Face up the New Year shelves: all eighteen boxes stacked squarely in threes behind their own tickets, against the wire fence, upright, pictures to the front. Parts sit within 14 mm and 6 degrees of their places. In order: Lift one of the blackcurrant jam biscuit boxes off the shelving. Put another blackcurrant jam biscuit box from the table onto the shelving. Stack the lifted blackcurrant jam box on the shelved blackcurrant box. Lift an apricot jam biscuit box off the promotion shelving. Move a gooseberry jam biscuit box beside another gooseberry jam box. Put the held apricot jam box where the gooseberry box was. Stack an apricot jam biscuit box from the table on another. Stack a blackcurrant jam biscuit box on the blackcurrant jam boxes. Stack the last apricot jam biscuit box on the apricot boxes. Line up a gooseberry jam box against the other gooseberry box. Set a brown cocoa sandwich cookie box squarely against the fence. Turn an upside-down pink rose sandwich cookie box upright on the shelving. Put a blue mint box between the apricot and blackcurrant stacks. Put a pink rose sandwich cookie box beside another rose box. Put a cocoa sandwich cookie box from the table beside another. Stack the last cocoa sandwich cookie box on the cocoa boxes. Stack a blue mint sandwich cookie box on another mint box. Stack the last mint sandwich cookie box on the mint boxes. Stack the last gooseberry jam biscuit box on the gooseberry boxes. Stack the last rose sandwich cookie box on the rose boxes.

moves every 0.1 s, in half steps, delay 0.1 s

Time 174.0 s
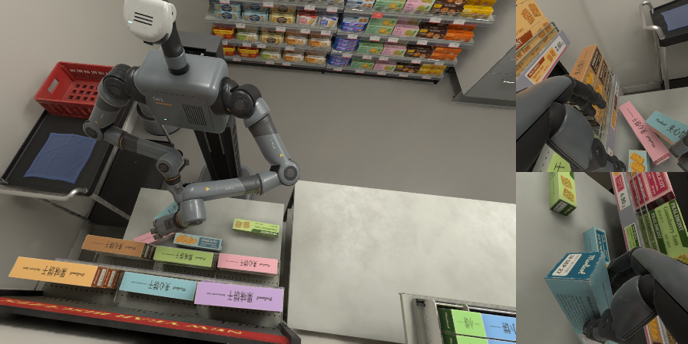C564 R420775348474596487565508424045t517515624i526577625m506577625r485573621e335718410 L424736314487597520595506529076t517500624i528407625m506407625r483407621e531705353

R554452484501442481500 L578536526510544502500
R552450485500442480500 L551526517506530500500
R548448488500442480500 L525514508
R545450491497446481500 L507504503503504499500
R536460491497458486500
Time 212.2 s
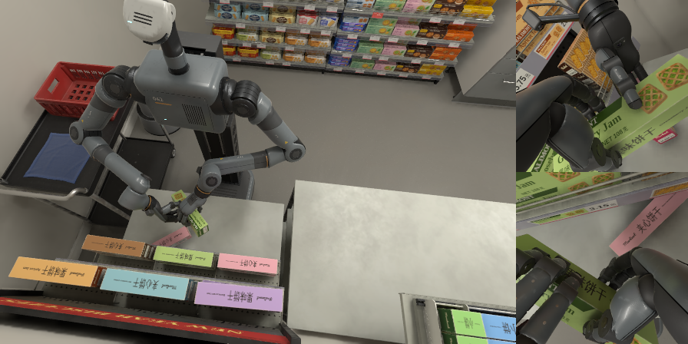C564 R424761336581542540477586454049t517514624i527580625m506579624r485578621e331710398 L434754327494597476578519559049t517489624i526423625m506423625r485423621e539719386

Ri499489499 L503492503t500505500i501493500m500493500r499493500
L503476508t500511500i501489500m500489500r499489500
L504460512500498500500t500502500i500497500m500497500r500497500
L510444517497488497500t500503500i500496500m500496500r500495500
L522442520496478494500t500498500r500498500
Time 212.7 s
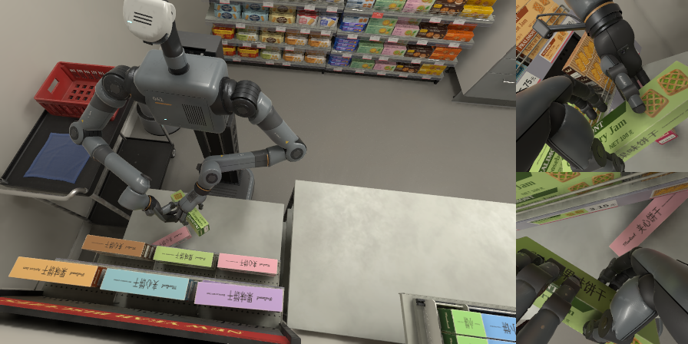C564 R424761336581543540477586454048t517514624i526579625m506578624r485577621e331710398 L435749329494597476578519559066t517496624i527413625m506413625r484414621e540718386

L541466517491462490500
R501498498498500499500 L557496509486450488500
R500486489490494504500 L569510505480444485500e490518550
R499472476479488509500 L579514503476444484500e494510545
R497454460463482515500 L582518500474446485500e497506544
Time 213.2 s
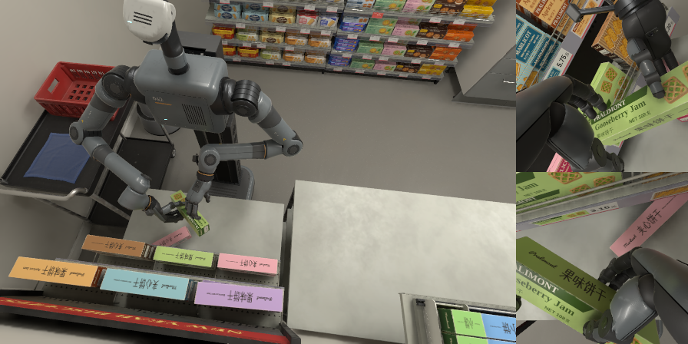C564 R424760335580545540477584451048t517514624i526579625m506578624r485577621e331710398 L448743332513594468554521582066t517495624i527412625m506412625r484412621e538722395

R498442447453476519500 L581526497472446484500e496504542
R501434442447476523500 L578542494468448484500e492504534
R501436440446478525500 L570560488464452487500e487508525
R504438439447480528500 L557586489463456491500e475518518
R508440434449484529500 L538606492463462495500e459528509
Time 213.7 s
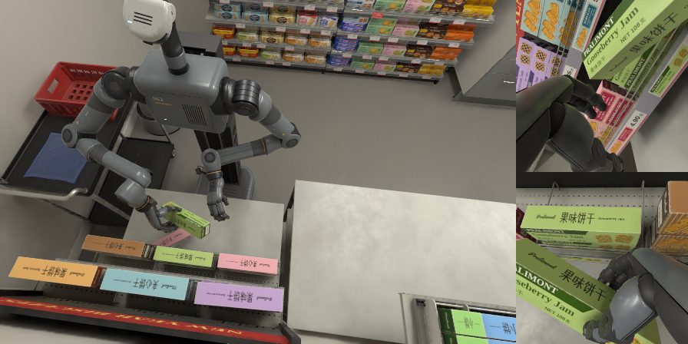C564 R423746321562573529477552417048t517514624i526579625m506577624r485577620e330704389 L470752330543580458514541590066t517494624i527412625m506412625r484412621e537723405

R512444429450486531500 L510618502464470504500e445534503
R514450426450488536500 L483618510465480511500e432536497
R516460420452490538500 L453608515468490519500
R516472420456492538500 L428590517474500526500
R513482432465494531500 L406570517481506531500
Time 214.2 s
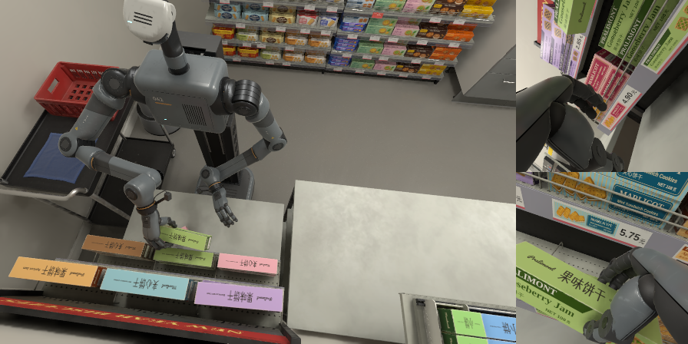C564 R425733300532595496481502402048t516514624i526579625m506577624r485577620e337699375 L470781330550567445489568573066t517494624i527412625m506412625r484412621e521732406

R509492452476496520500 L397554513485510535500
R504498476487498510500 L391540507489512541500
Re500492494 L387530501494514545500
R499500502500500500500 L387520490500514548500
L388512477504514552500
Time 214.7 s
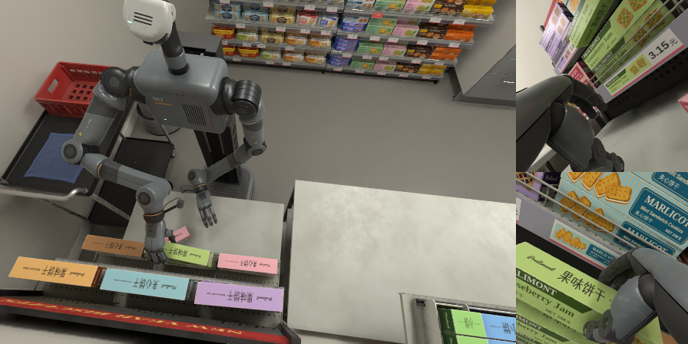C564 R427731288516596478487480403048t516514624i526578625m506577624r485577620e343697368 L441795332522571433471570565066t517494624i527412625m506412625r484412621e499737403

L394500462513514553500
L401490452519514553500
L412480452523514553500
L425476458527514548500
L444476468526514537500
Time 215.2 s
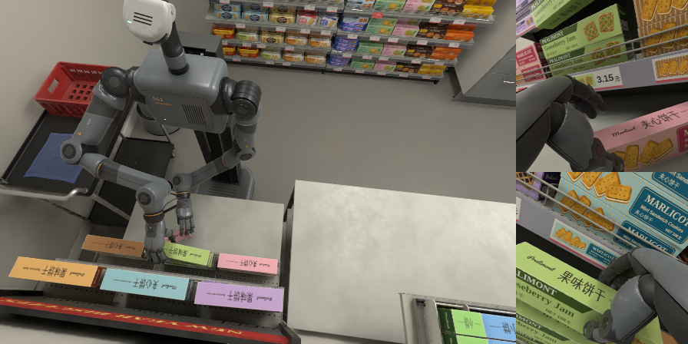C564 R427731288516596478487480403048t516514624i526578625m506577624r485577620e343697368 L411794323477578442451542576066t517494624i527412625m506412625r484412621e489737397

L465482481518510525500e508500486
L484490491510504513500
R500498500 L497496497503502503500
hold
hold
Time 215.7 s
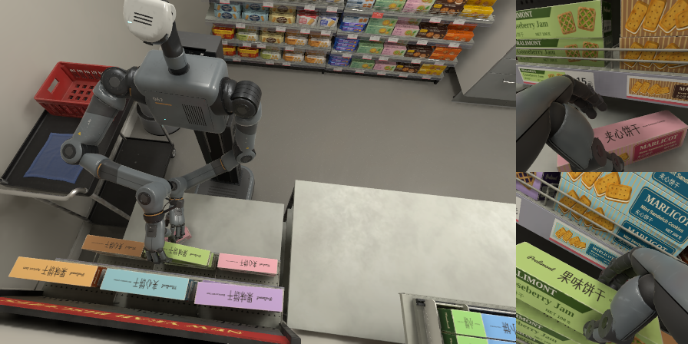C564 R427731288516596478486480403048t516514624i526578625m506577624r485577620e343697368 L401790318457579456450520584066t517494624i527412625m506412625r484412621e489737394

hold
hold
L500502500
L501502503
hold
hold
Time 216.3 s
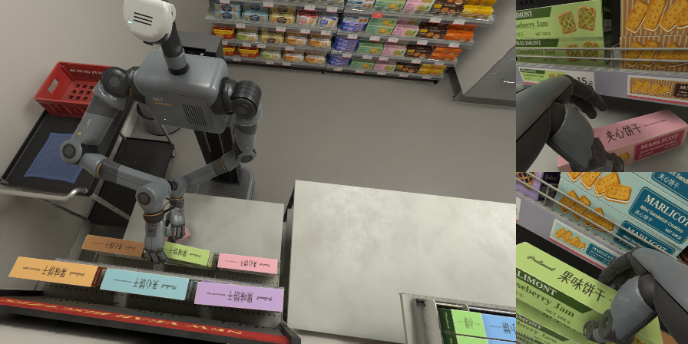C564 R427731288516596478486480403048t516514624i526578625m506577624r485577620e343697368 L402791318457579455450521584066t517494624i527412625m506412625r484412621e489737394

L500500500
hold
L499504491
L496512479500498500500
R500502500499496497500 L496524472502498501500
R498510499494490493500 L499532476504498500500
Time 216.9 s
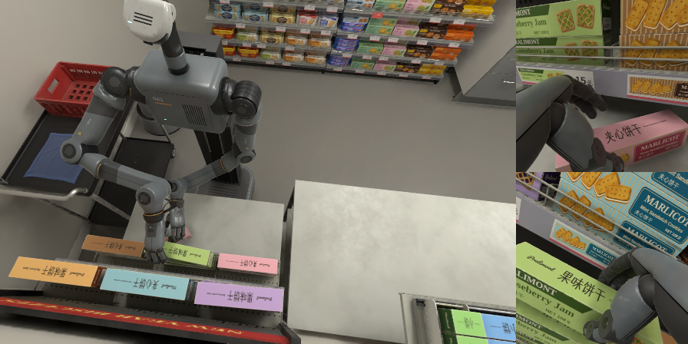C564 R427731288516596478486480403048t516514624i526578625m506577624r485577620e343697368 L401792317457579455450521584066t517494624i527412625m506412625r484412621e488737393

R495524496494490493500 L501536483511500500500
R496540494496492494500 L501538487518500499500
R499542493 L504536491520500498500t500496500i500503500m500506500r501506500
R500534496499498497500 L503528493519500497500t500491500i499509500m500511500r501511500
R501520498t501508499i500495499m500498500r500499500 L504518495514500497500t500490500i499510500m500512500r501512500
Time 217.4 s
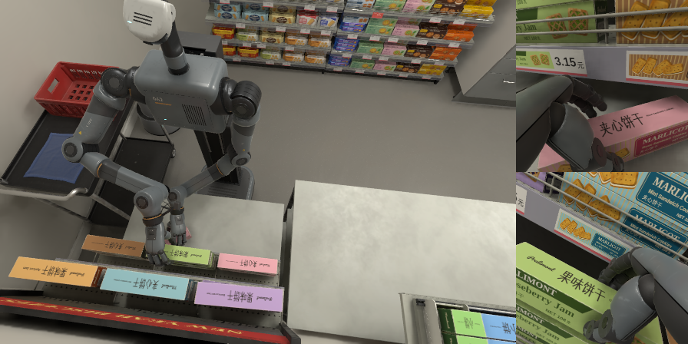C564 R426738287522595476492477403048t516514624i526578625m506577624r485577620e341700372 L401802312458584465449511586064t517494624i527412625m506413625r484413621e483736390

R501506503t501500500i500499500m500499500r500500501 L501506498t500491500i499510500m500511500r501510500
R500498504t500499500i500501500m500501500r500501500 L499500502500500500500t500503500i500505500m500501500r500505500
R500496504t500499500i500502500m500502500r500502500 Lt500501499i500501499m500501499r500501500
R500486504t500499500i500502500m500503500r500503499 Lt500494499i500503499m500501499r500501500
R501470503t500498500i500503500m500503500r500504500 Lt501485499i500505499m500504499
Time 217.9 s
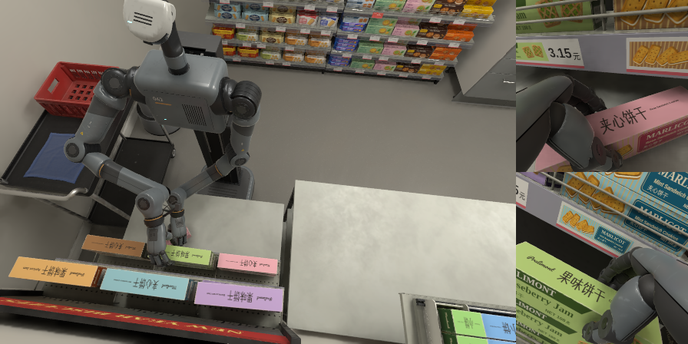C564 R426740287523594476492477403052t516511624i527580625m506579624r485577621e341701373 L402804312459586469450507586050t517490624i526423625m506423625r485425621e482736390

R500454515t500493500i501508500m500508500r499509500e487478495 L500500500t501483498i500507499m500504499r500502499
R500444537498498499500t500494500e476478505 Lm500505499r500503499
R486456566495494491500t500497500i500503500m500505500e454490542 L506492502499500502500t501484498i499510499m500507499
R461484592491490481500t500494500i500505500m500507500r499507500e426502595 L515476511498500504500
R442512608490488476500t500490500i501510500m500511500r499510500e414498633 L527466524496500505500
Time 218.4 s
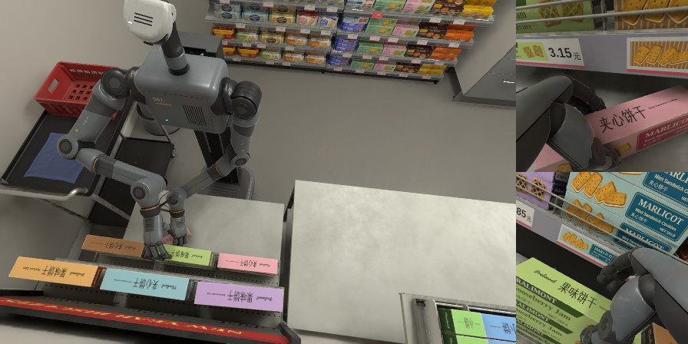C564 R425730294526593475494475403065t516506624i527588625m506587624r484587621e335698376 L402804312459586469450506586046t517486624i526423625m506424624r485425621e483736390

R432524610492488477500t501485499i501512500m500516500r499514500 L538466540495500507500t500484498
R428534604495490485500t501486498i501511499m500515500r499514500 L542462550
R426546595498492490500 L542458555498500506500
R423558581503496499500i500505499 L537448552500502504500e559498546
R418568572508500508500i500504500r500502500 L535438551504506500500
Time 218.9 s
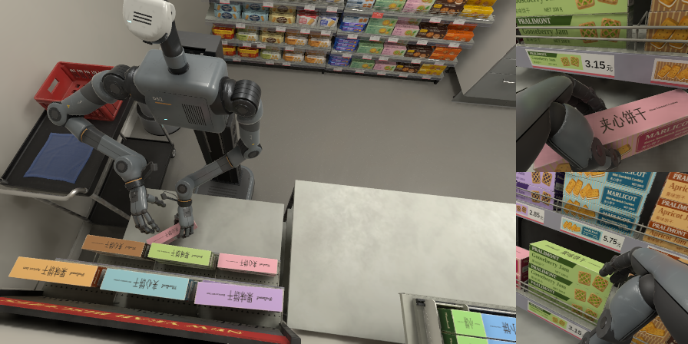C564 R408735321543586471497470405096t517489622i529602624m506606625r482605621e317693413 L411794322454583467449506586045t516486624i526424625m506425625r485425621e497737401

R417572563510506517500e486452564 L544430534516514498500
R416574556513512527500e490454539 L569422505530526500500e583482509
R417572552518516536500 L588418481539536501500e599472476
R422564547519518543500 L596420468536536502500e602464454
R433552541518518540500 L598424463533532505500e599454446
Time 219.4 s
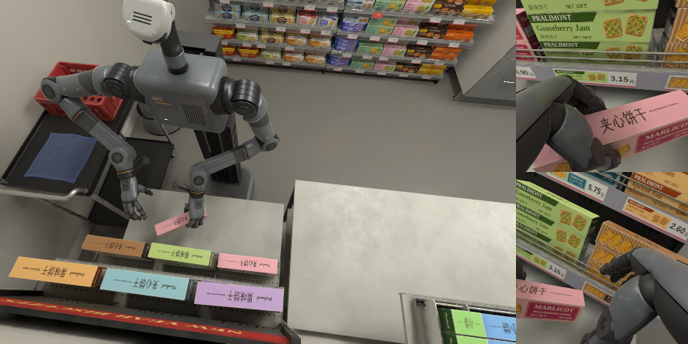C564 R385754338525594478495479402096t517487622i529605624m506607625r482607621e313681429 L427775329451587492465489593045t516487624i526424625m506425625r485425621e518733406

R449536535515516532500 L600426462528530505500
R467520523509510521500 L601426460523528507500
L601428460520524508500
R499502502 L601432460515520511500
L604434459509518510500
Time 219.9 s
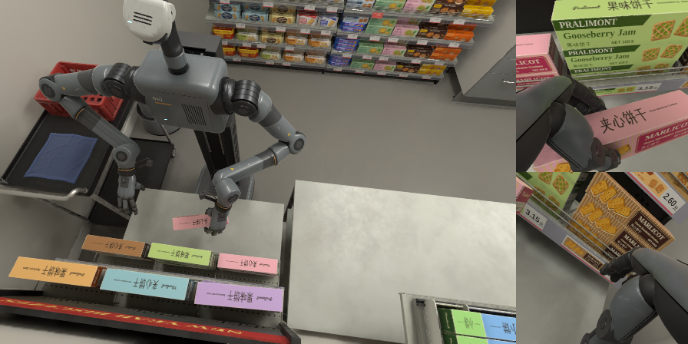C564 R372763346499599486488486402096t517487622i529605624m506607625r482607621e313680430 L454756320448581526492465593045t516487624i526424625m506425625r485425621e542718395

L604434459502516512500
L603432461495516511500t502484498
L600434464489514511500
L602436458482510512500
L597442449474508511500
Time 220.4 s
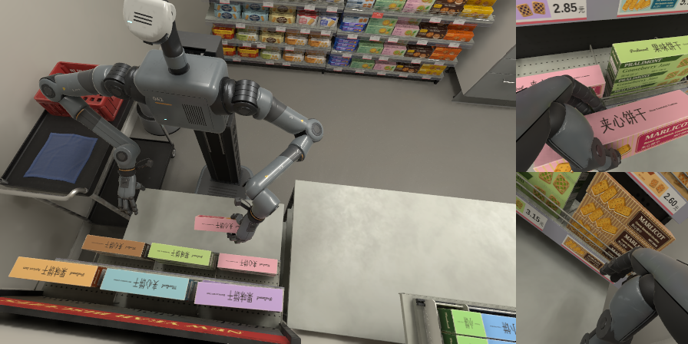C564 R373763346499599487488487402096t517487622i529605624m506607625r482607621e313680430 L482738310445577534510466594045t517487624i526424625m506425625r485425621e555703396

L589450437464506509500
L568468420456502506500
L538494403452496501500
L514510410456492497500
L497516434467492497500
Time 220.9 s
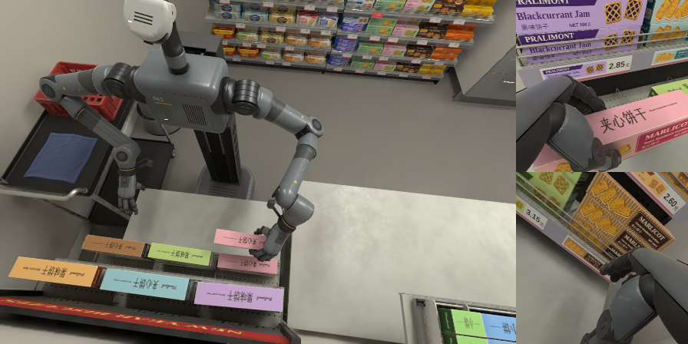C564 R373763346499599487488487402096t517487622i529605624m506607625r482607621e313680430 L502728290441580508514501599045t517487624i526424625m506425625r485426621e554705397

L492512462479496498500
L495506487492498499500
hold
hold
L498500499
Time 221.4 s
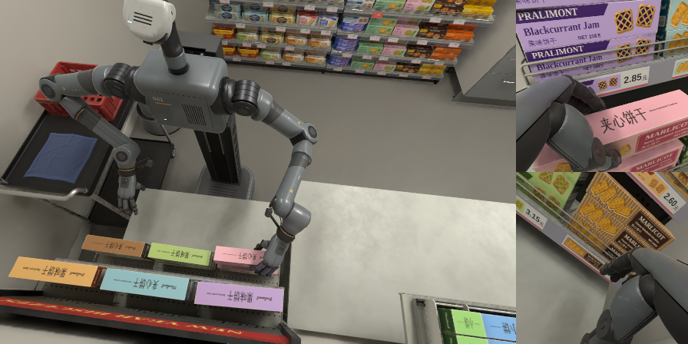C564 R373763346499599487488487402096t517487622i529605624m506607625r482607621e313680430 L502731279442581492511517598045t517487624i526424625m506425625r485426621e550709394

hold
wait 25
Li500508499m500507498r500501500
hold
hold
hold
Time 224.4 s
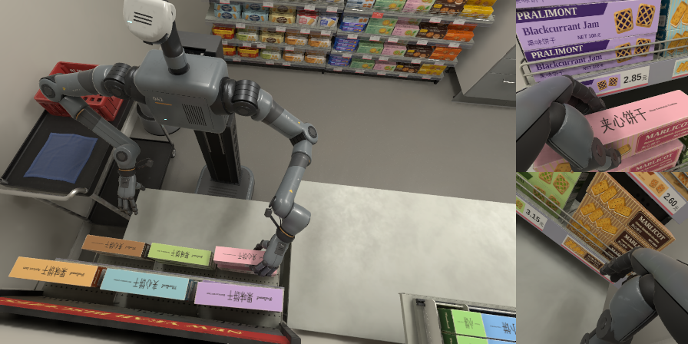C564 R373763346499599487488487402096t517487622i529605624m506607625r482607621e313680430 L502731279442581492511517598045t517487624i526424625m506425624r485425621e550709394

L503514493505502498500
L504528484512504498500
L504536480513504499500
L505538483512502498500
L502530490510502498500
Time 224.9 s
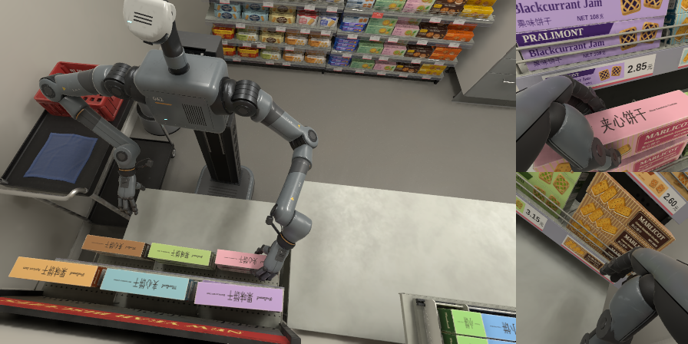C564 R373763346499599487488487402096t517487622i529605624m506607625r482607621e313680430 L502737276443582500513509599045t517487624i526424625m506425624r485425621e550709389

L500518496t501488499i500506499m500505499
L500506500t500496500i500502500m500502500r500501500
L501498503t500501500i500499500m500499500r500499500
L500496504t500501500i500498500r500498500
L500494504t500501500i500498500m500498500r500497500
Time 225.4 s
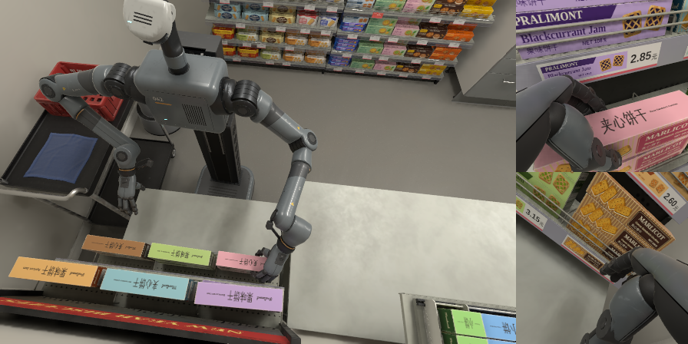C564 R373763346499599487488487402096t517487622i529605624m506607625r482607621e313680430 L503740276444583503514506599048t516489624i526423625m506424625r485425621e549709386

L500480504491500501500t500501500i500498500m500498500r500497500
L500464506480500502500t500504500i501493500m500493500r499493500
L500454515472500504500t501509500i501490500m500489500r499489500
L504450528471502503500t501501500i500497500m500496500r500496500
L514456556483506499500t500504500i500495500m500494500r499494500
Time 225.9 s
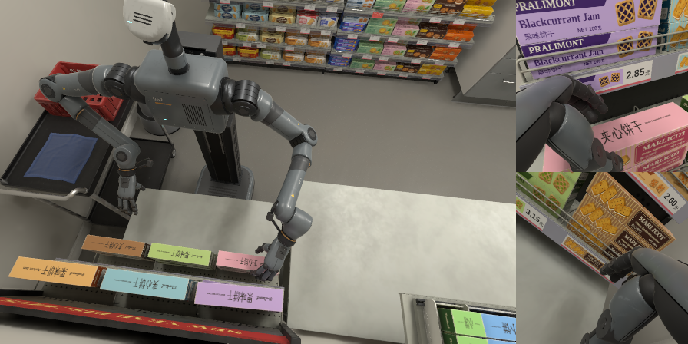C564 R373763346499599487488487402096t517487622i529605624m506607625r482607621e313680430 L503732278443581490514521597063t517495624i527415625m506415625r484415621e550710392

L523470581499508493500t500507500i501492500m500491500r499492500
L525500597510510487500t500512500i501486500m500485500r499486500
L521530606515508480500t500516498i501485499m500483500r499484500
L510556600511502474500i501488499m500487500r499486500
L503576592506498470500i501493498
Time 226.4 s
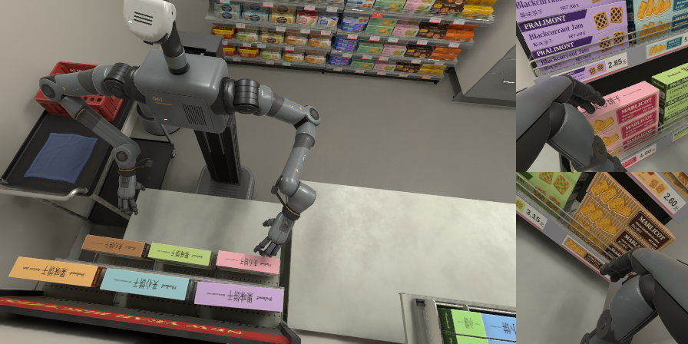C564 R373763346499599487488487402096t517487622i529605624m506607625r482607621e313680430 L509731301452588494522518596094t517509623i529399625m506398625r483399621e554705412

L492588586501492466500e471504585
L488592582498488464500e450520588
L484588576495484465500e429534587
L482584568493482465500e411540584
L484562550494486472500e417532563
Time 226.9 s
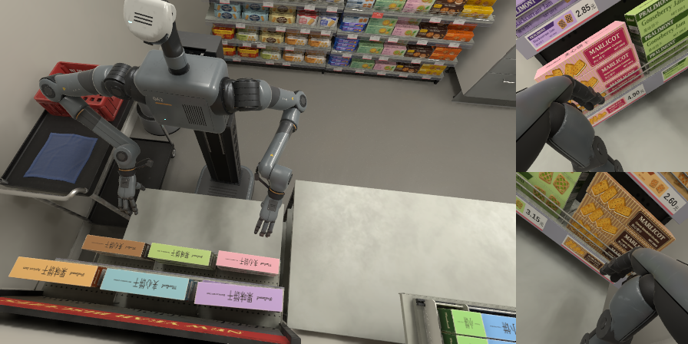C564 R373763346499599487488487402096t517487622i529605624m506607625r482607621e313680430 L507755323482598490516513598096t517513622i529398625m506394625r482393621e543707436

L488540534498492480500
L496520516498496488500
L500508504
hold
hold
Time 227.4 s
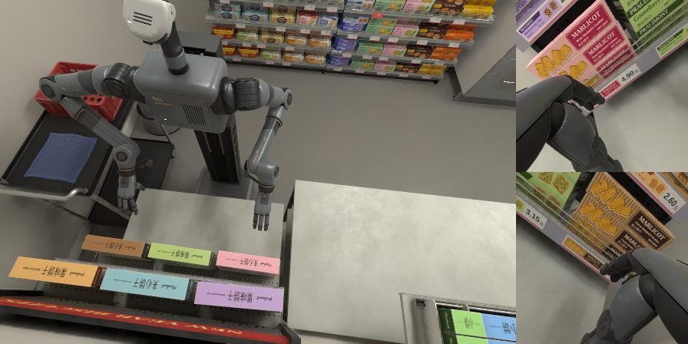C564 R373763346499599487488487402096t517487622i529605624m506607625r482607621e313680430 L506763329496599486511514598096t517513622i529398625m506394625r482393621e529712446

hold
hold
hold
hold
hold
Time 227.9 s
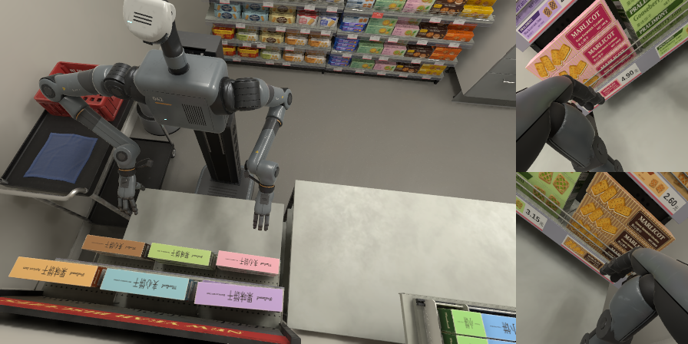C564 R373763346499599487488487402096t517487622i529605624m506607625r482607621e313680430 L506763329496599487512514598096t517513622i529398625m506394625r482393621e529712446

hold
hold
hold
hold
hold
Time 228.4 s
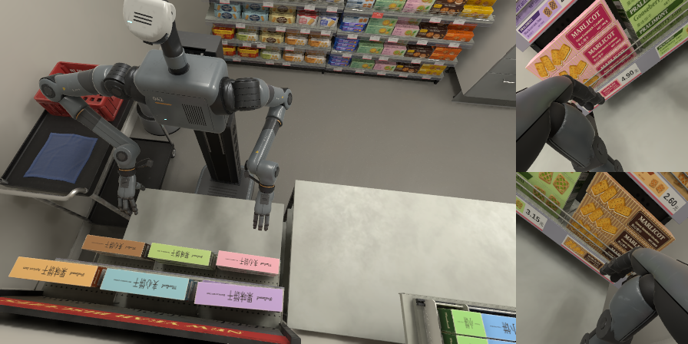C564 R373763346499599487488487402096t517487622i529605624m506607625r482607621e313680430 L506763329496599487512514598096t517513622i529398625m506394625r482393621e529712446

hold
hold
hold
hold
hold
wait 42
done
